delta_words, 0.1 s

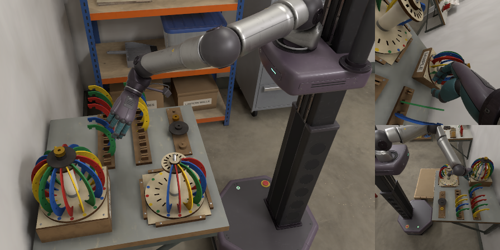R -220 809 854, -51 86 -4, -2 -6 -100, 18, tips 15 30 124, 24 63 125, 6 63 125, -10 40 66, -21 39 60. Base. Camera 991, 1 67 74, 100 -1 0

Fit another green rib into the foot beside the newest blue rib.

R left 32 down 8 away 45 ccw 13 tipright 1 close 1t500500500l501500499 B500500500
